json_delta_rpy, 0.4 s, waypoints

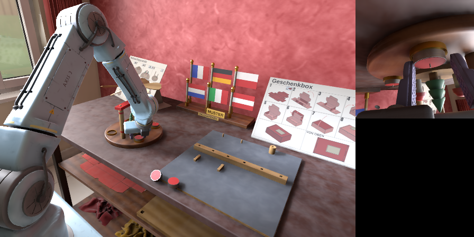R 566 169 43, 30 40 -87, -81 59 -1, 43. Base. Camera -8 -452 500, 73 55 -41, 61 -79 3

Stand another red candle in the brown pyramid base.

{"arm": {"position": {"x": 2.3, "y": -1.6, "z": 8.1}}}
